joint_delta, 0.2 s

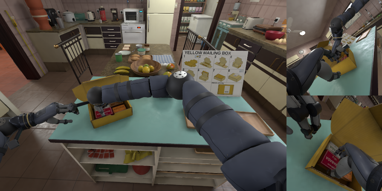R joints 89 8 -102 78 54 -68 74, 623 41 45, 1 -8 -100, 99 12 0, 38, tips 16 9 124, 14 78 125, 6 45 63, -10 42 56, -22 42 51. L joints 38 37 -24 74 121 -70 -78, 594 176 91, 20 -68 -70, -15 69 -71, 45, tips 15 -17 125, 24 -77 125, 6 -77 126, -10 -41 66, -21 -39 60. Torso joints 653. Base. Head -19 40. Camera 129 -27 535, 73 -25 -64, -32 -95 0

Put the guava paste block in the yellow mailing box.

R496497500488507503490503t500498500i500504500m500500500r499499501l501499501 L502499499496500499499499t500500500i500500500m500500500r500500499l500500500 B500500500
